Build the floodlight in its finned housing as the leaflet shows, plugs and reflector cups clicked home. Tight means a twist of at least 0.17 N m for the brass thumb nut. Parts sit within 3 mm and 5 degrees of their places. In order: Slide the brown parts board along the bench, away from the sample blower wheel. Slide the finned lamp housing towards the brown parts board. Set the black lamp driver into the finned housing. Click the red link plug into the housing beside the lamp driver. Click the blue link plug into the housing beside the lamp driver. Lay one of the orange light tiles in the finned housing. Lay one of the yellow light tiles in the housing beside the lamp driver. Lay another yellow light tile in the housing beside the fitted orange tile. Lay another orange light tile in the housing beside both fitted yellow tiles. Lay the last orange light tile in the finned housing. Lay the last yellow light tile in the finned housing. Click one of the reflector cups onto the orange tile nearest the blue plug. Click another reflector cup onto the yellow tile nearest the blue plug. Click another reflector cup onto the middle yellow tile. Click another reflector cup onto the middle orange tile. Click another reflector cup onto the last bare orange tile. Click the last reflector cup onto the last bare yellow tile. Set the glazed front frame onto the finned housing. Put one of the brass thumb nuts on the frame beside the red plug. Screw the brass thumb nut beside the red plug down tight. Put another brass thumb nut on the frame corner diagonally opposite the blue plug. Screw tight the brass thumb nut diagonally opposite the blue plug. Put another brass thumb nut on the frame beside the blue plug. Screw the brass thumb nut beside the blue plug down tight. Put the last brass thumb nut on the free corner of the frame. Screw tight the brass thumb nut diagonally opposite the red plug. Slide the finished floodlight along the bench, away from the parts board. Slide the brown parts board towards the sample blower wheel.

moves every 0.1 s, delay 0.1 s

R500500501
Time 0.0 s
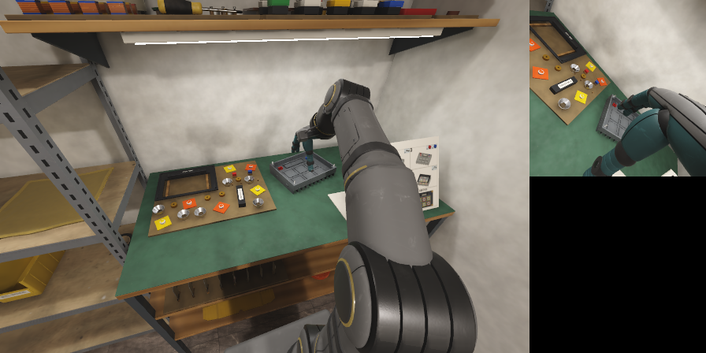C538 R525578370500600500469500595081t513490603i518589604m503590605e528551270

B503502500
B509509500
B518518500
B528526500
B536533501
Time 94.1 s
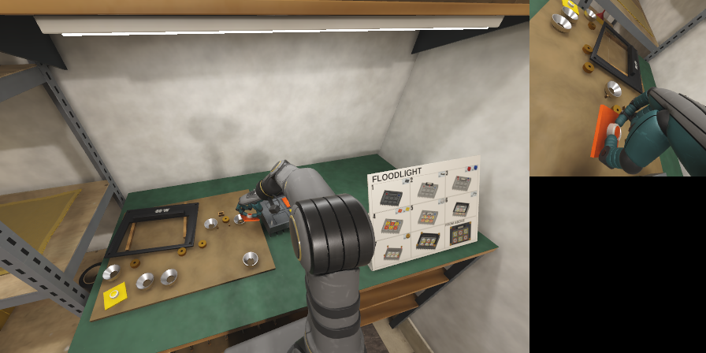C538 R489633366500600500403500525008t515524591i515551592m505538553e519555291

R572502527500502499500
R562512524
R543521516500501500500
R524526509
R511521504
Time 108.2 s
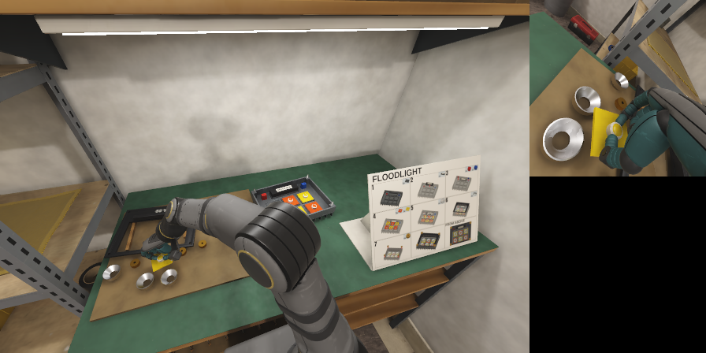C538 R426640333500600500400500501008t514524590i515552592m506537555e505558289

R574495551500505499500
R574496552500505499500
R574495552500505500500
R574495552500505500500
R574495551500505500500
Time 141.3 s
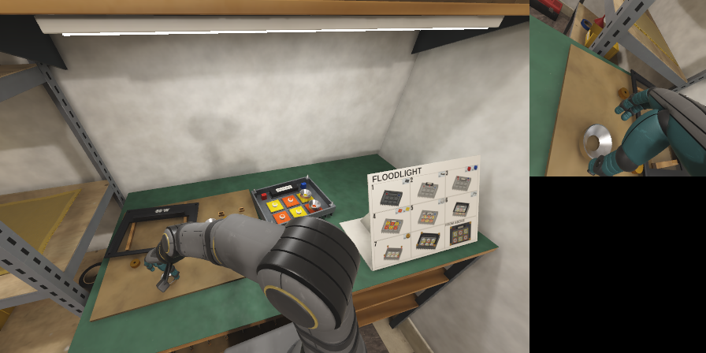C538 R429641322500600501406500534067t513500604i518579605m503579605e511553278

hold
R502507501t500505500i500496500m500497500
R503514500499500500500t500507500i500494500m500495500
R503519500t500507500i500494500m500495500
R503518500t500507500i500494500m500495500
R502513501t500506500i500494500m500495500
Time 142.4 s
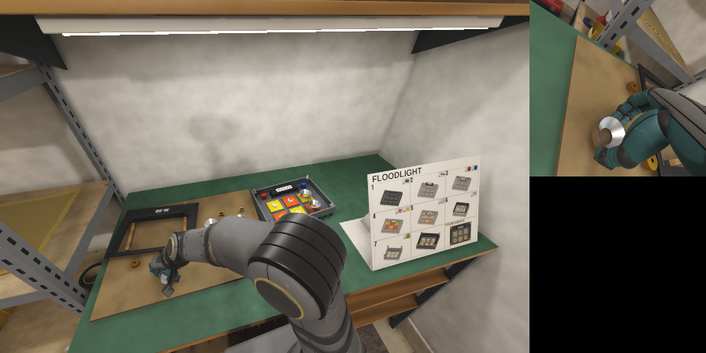C538 R430647322500600500406500534042t513512604i518566605m504567605e508554280

Ri500499500m499500500
R501497500t500506500i500496499m500500499
R501487501t501511499i500493499m500499499
R503475503500501500500t501513499i499492499m500496499
R516466516500507500500
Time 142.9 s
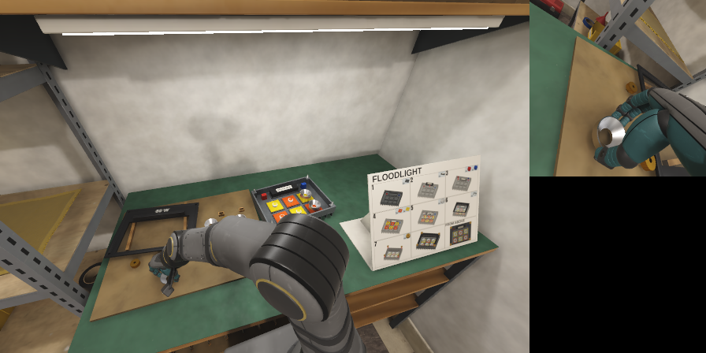C538 R430646322500600500406500534040t513513604i518565605m503566605e509554280

R531462531500514500500t500512498i499491499m500495499
R546466546500521500500
R555472556500526500500
R561479561500530500500i500492499m501495500
R564484562500533500500
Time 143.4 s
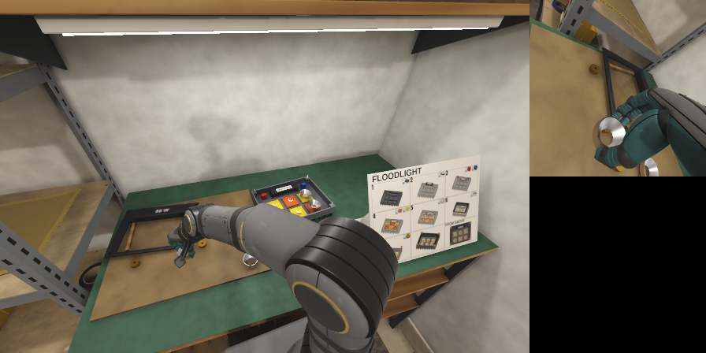C538 R444633336500600500416500554039t512513604i517565605m503565605e518552277

R566487560500535500500
R567489557500536499500
R568491552500537499500
R570492548500537499500
R573494544501537499500
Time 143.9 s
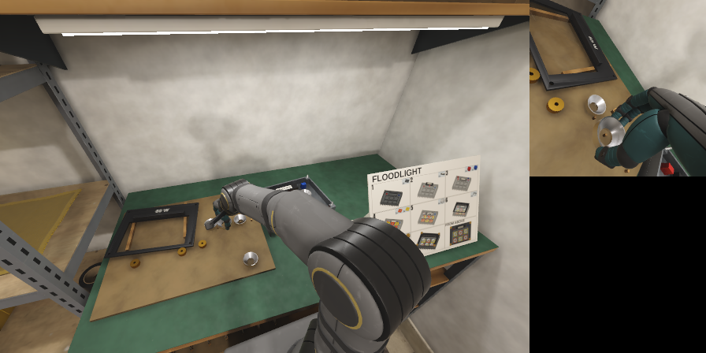C538 R469628358500600499450501586039t512513604i518565605m504565605e524551276

R576495540501537499500
R579496536501536500500
R582497533501536500500
R585500530500535500500
R586502528500533499500
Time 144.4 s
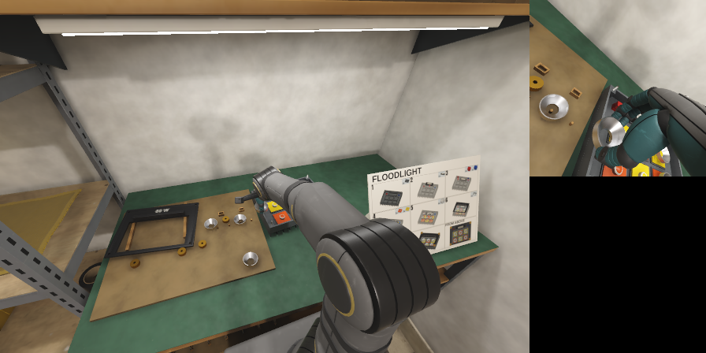C538 R499627372499600500497500600039t512513604i518565605m504565605e526551277

R583506526500530499500
R576511523500526499500e487504521
R557519517500520499500e484505522
R536524510500513499500t502512499m500495499e483506520
R518520505
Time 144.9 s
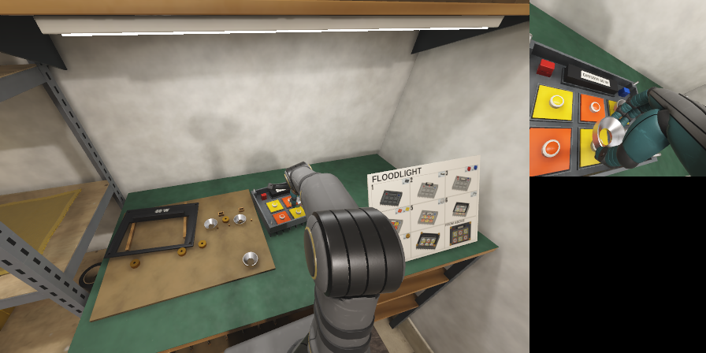C538 R528631381500600499533501595039t512513604i518565605m504565605e523552283

hold
hold
hold
hold
R500500501
R500501501
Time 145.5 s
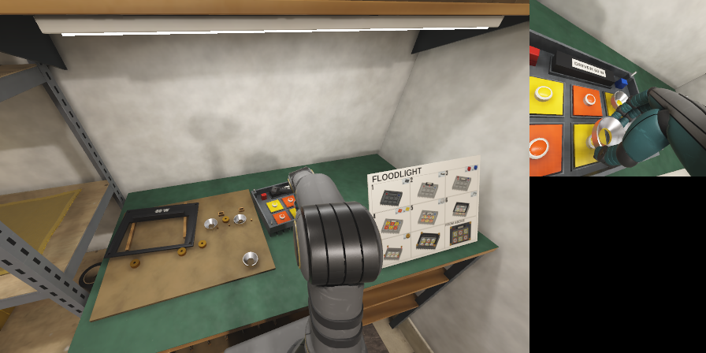C538 R531635382500600500536500593039t514513605i518565605m503565605e520553287

R499504501499500500500
R499507500498500499500
R499510500t500513498
R500510500
R500511500
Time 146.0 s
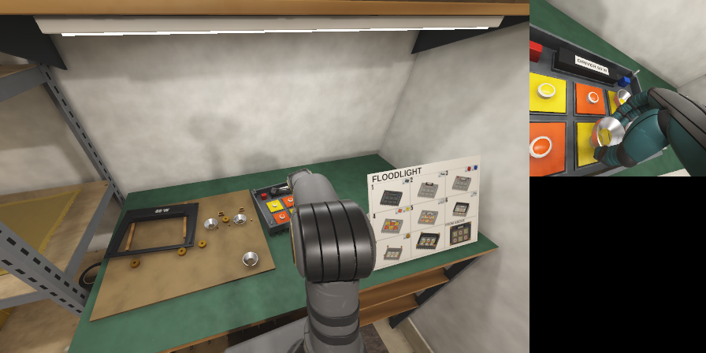C538 R531637382501600498536501593039t513513605i518565605m503565605e519554288

R500510500
R500510500
R500510501
hold
hold
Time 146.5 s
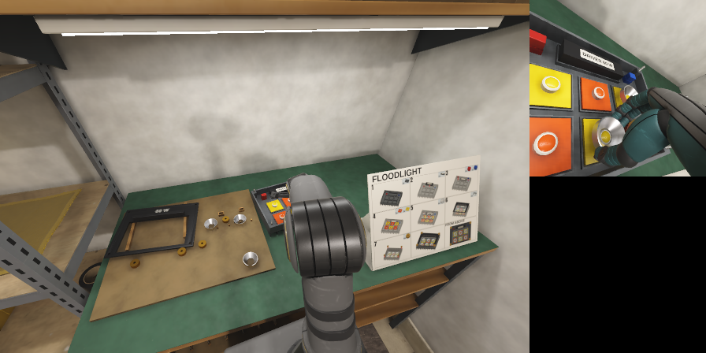C538 R531641382501600498536502593039t513513605i518565605m503565605e517555290

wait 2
R501502501t501526494i499484497m500491498
R501503501t504541483i499473491m500485495
R501506500t506550474i499467487m501482493
R501509500
R501511500t506550473i499466486m501480493
R501514501
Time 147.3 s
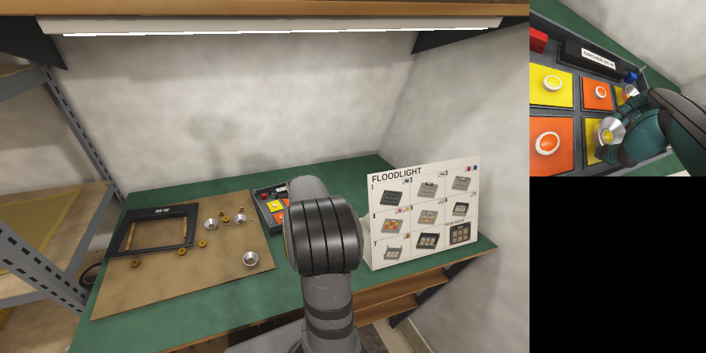C538 R531642382501600498536501593036t513515604i518563605m503564605e517555291

R501516501m501481494
R502518501
hold
hold
hold
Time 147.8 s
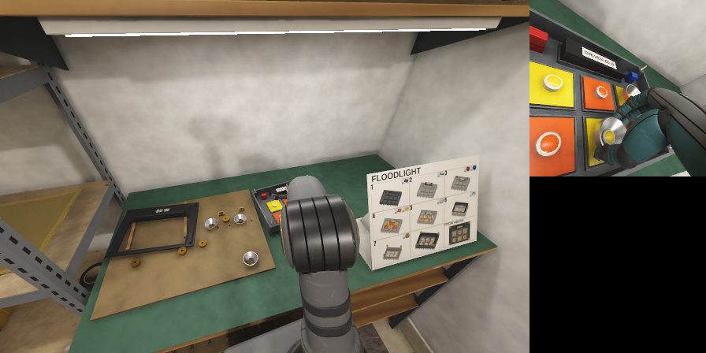C538 R531643383501600499536500593036t514513604i518562604m503562604e516555292

hold
R501507499
R501499499
R501497499
R501497499
hold
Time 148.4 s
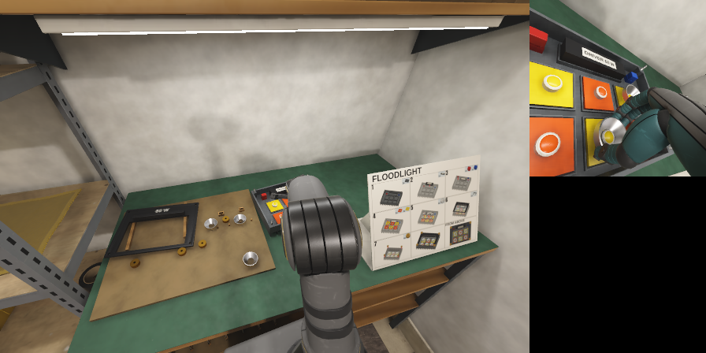C538 R531642382501600498536501593036t514513605i518562605m503563604e516555291

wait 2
R501499500t503542483i499474491m501486496
R501500500t501515497i500491498m500495499
Rt500499500i500501500m500501500
R501498500t500499500i500501500
R501489500t500499500i500502500m500502500
R499478499t500499499i500502500m500502500
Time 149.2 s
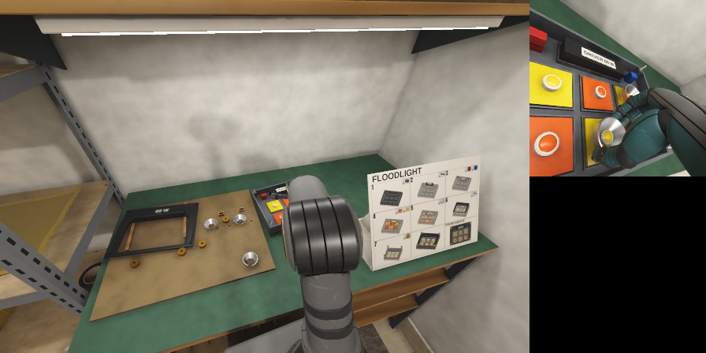C538 R531642382501600498536501593041t515510605i518564605m503564605e517555290

R487467498500496500500t499496499i499505500m500506500
R471463496500490500500t499491499i499511500m500511500
R451471493500484500500t499489500i500515501m500515501
R436483490500480500500
R425494489500476501500i500505500m500505500
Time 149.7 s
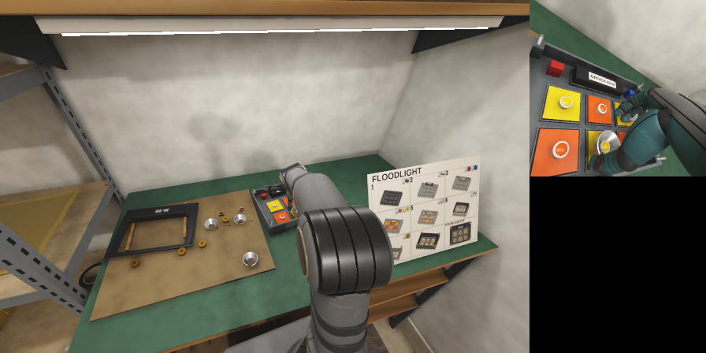C538 R521630381502600498526501597064t514501604i518578606m503578605e521553284

R420500488500474501500i500499500m500499500
R419502488501472501500t499500501
R419503488501471501500
R418503488501470501500
R419504488500471501500t500501500
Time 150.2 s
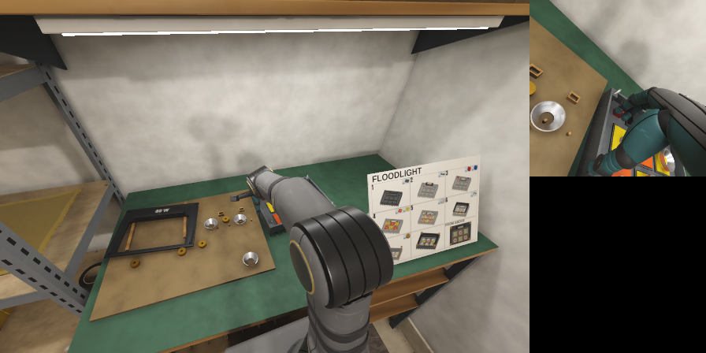C538 R490630376502600500490500600068t513499605i518579606m503579606e519552282

R419504487500472501500
R420505487500473501500
R425510488500476502500
R433516490500480502500
R453524493500485502500
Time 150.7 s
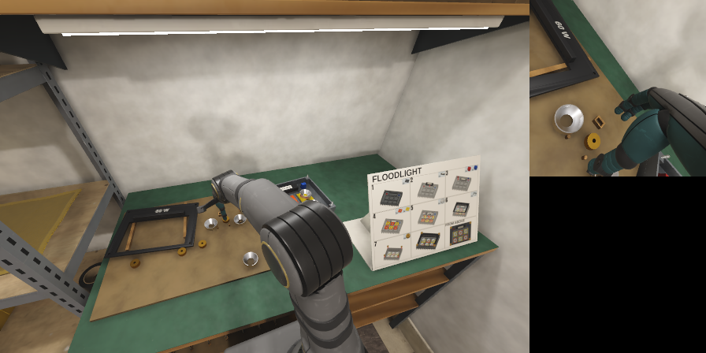C538 R459633371501600500455500590067t513500605i518579606m503579606e511555286

R473527496500490501500
R490521499
R497512500
hold
hold
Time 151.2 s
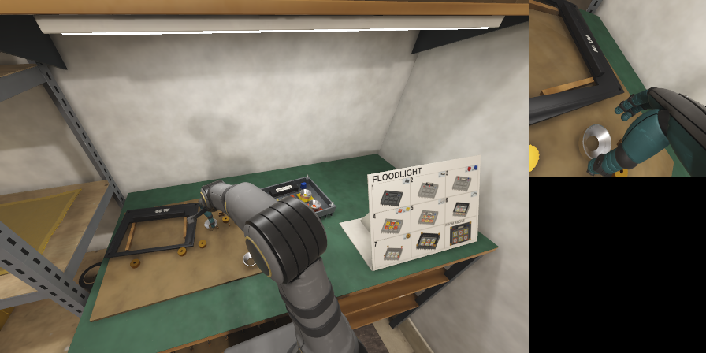C538 R450640370500600500446500584067t513500605i518579606m503579606e506558291

R501501500
hold
R501501500t500502500i500499500m500498500
R501507500t500504500i500497500m500495500
R502514499
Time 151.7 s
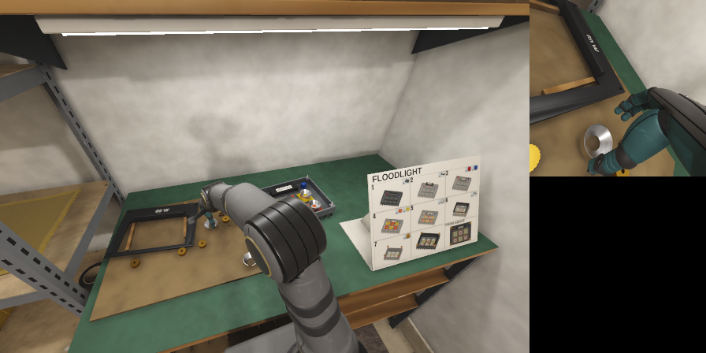C538 R450641370500600500446500584065t513501605i518579606m503578606e506558292

R502519499t500504500i500497500m500495500
R502519500t500504500i500497500m500495500
R501513500i500497500m500495500
Rt500504500i500497500m500495500
R501503500i500497500m500495500
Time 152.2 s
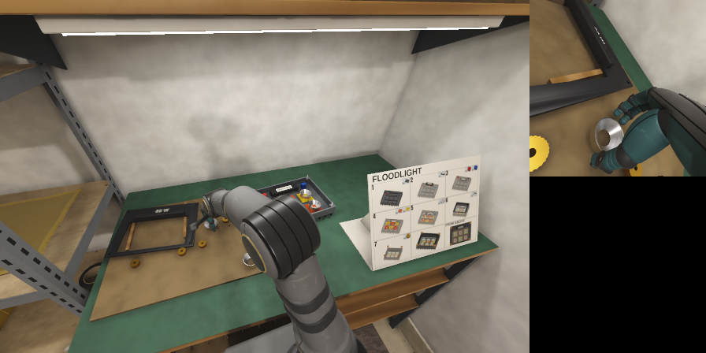C538 R450647370500600500446500584053t513506605i518574606m503570606e504559293

Rt500504500i500497500m500495500
Rt500504500i500497500m500494500
Rt500504500i500496500m500494500
Rt500499500i500496500m500499500
R500497500i500496500
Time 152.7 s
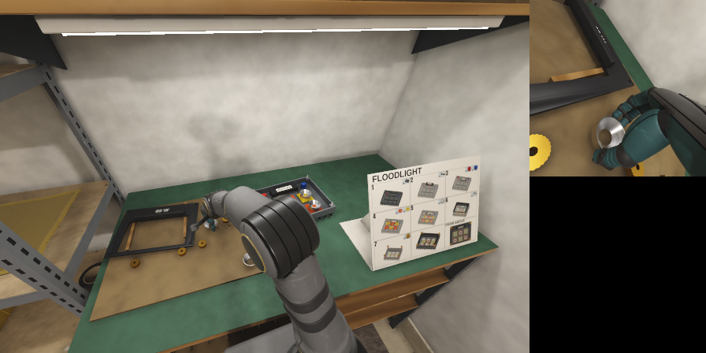C538 R450648370500600500446500584044t513510605i518569606m503564606e504560294

R500487500i500495500
R503475502499501500500i500495500
R517464507499505500500i500494500
R535460513500509500500i500494500
R556466521500514500500t500505499i500497499m500498499
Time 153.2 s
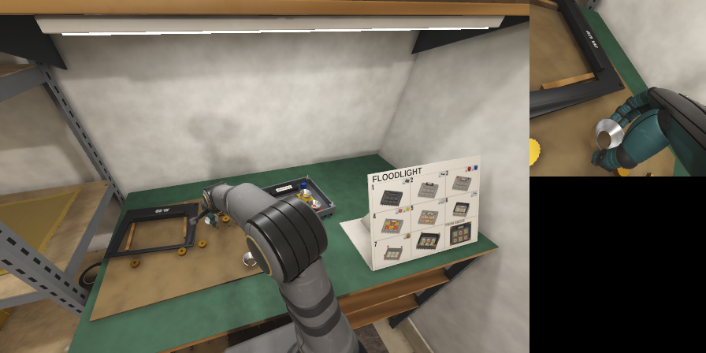C538 R453640371500600500448500585043t513508605i518562606m503564606e506558292

R571477526500518500500t500511499i500496499m500496499
R580486529500521500500t501515498i500494498m500495498
R583491531500523500500t501513499i500492498m500496499
R584493531500524500500t501514499i499490498m500494499
R585494531500524500500
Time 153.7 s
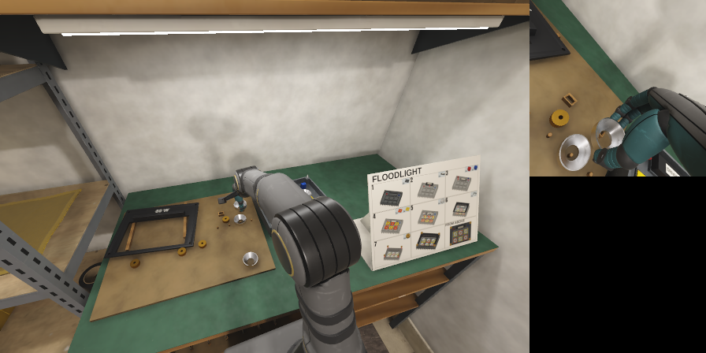C538 R480632381500600500471500596039t513510604i518562605m503562605e514555289

R585493531500523500500
R585494531500523499500
R582496530500521499500
R576500528500518499500
R558509521500513500500
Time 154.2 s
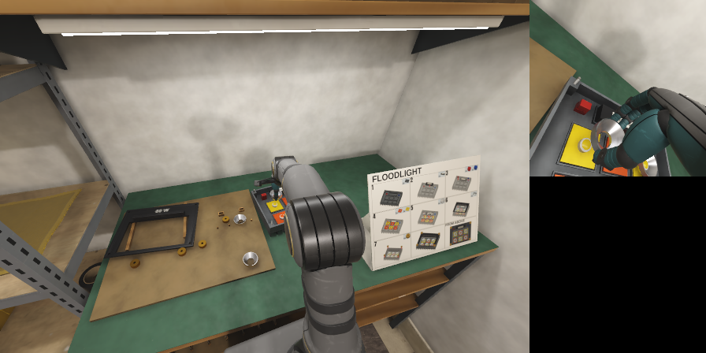C538 R512630393500600500501500600039t513510605i517561605m503561605e518555292

R538517514500509500500
R520517507
hold
hold
hold
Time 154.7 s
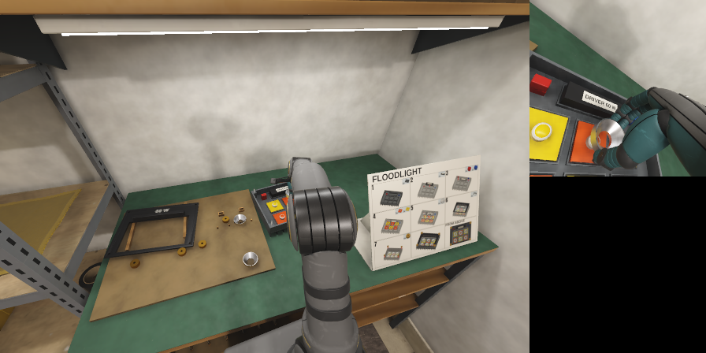C538 R525635397500600500511500599039t513510605i517561605m503561605e519558299

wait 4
R499500500
hold
hold
R500500500
hold
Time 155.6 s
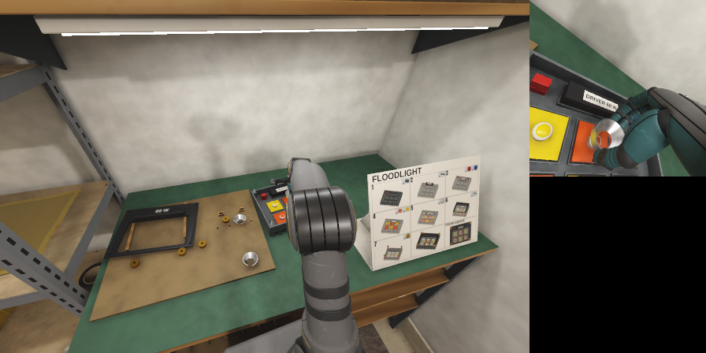C538 R525635397500600500511500599039t513510605i517561605m503561605e519558299

hold
R500504501502500502500
R500507502503500503500
R501510502503500503500
R500510501
R501510500
R500510500
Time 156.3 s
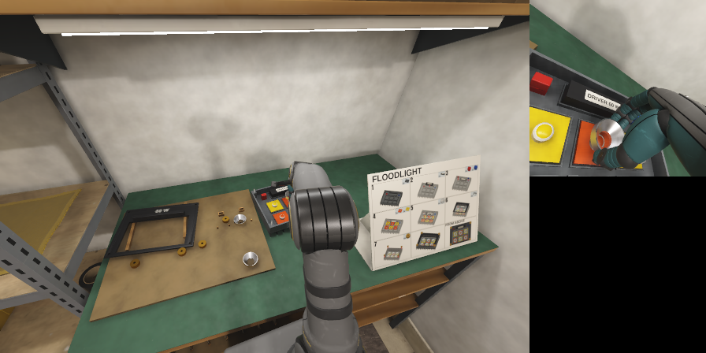C538 R525638398497600503511498599039t513510605i517561605m503561605e520558299

R500510500
R500510500
hold
hold
hold
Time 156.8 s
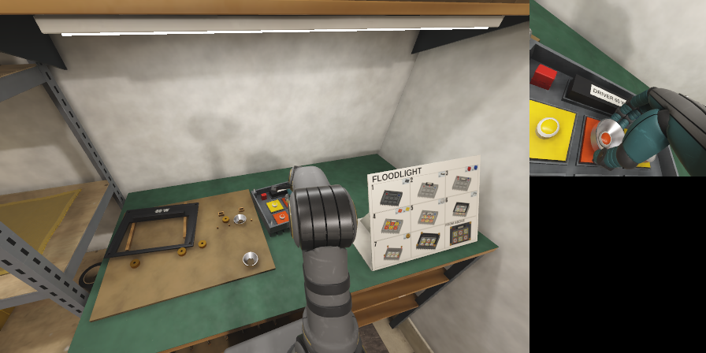C538 R525641398497600503511497599039t513510605i517561605m503561605e520559301

hold
R500503500t502527494i500484496m501491497
R500504500t504543484i499473490m501485495
R500506500t506552475i499467485m501482493
R501509501
R501512501t506551474i501465484m501480492
R500514501
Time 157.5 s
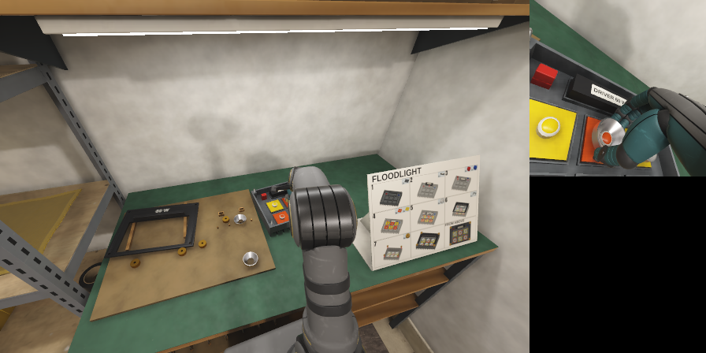C538 R525642398497600504511497599036t514512604i518561605m503561605e520559301

R500517501m501480493
R500519500
hold
R501518500
hold
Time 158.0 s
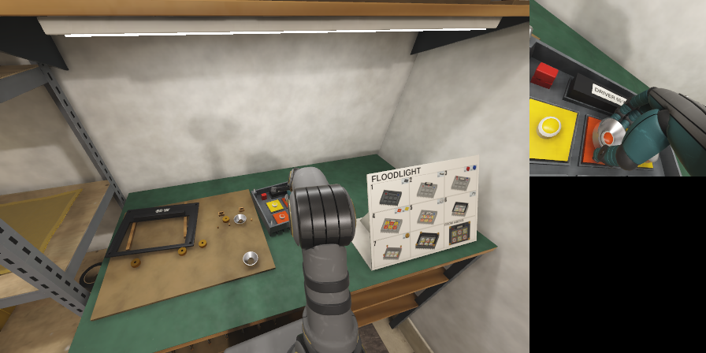C538 R524642399497600505511496599036t514511604i518560605m502560604e520559303

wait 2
R501507499
R501500499
R501497500
hold
R501498500
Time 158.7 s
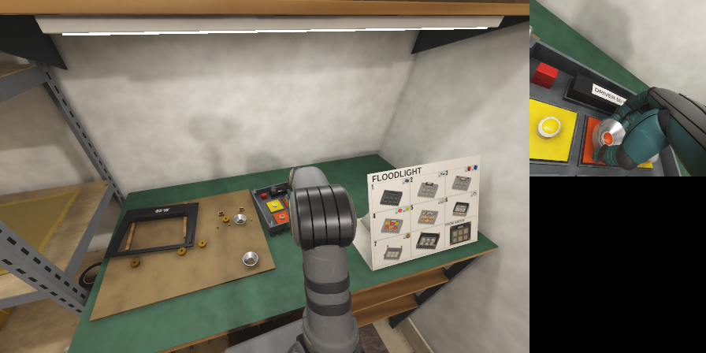C538 R524642398497600503511497599036t515511604i518559605m502560604e520559301

hold
hold
Rt503543484i499474490m502486495
R501500500t500516498i499491498m501495499
Rt500499500i498501500m499500500
R501498500t500499500i494503500m499501500e497500500
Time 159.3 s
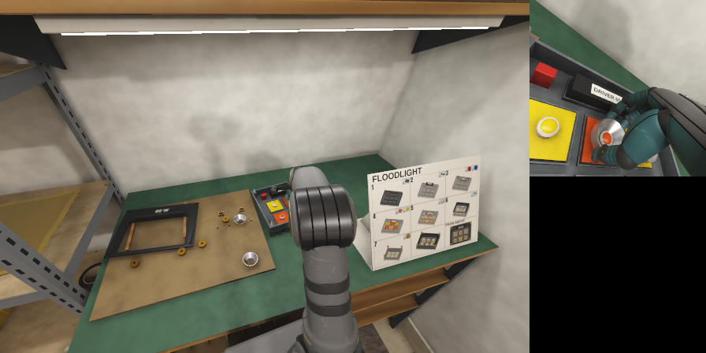C538 R524642398497600503511497599036t515510604i525557605m502560605e520559301

R501490499t501499500i498502500m500501500
R501479499t500499499i498502500m500502500
R500468500t500496499i498505500m500505500
R500463500t499494499i498512500m501511500
R500471500t498492500i499516500m501515500
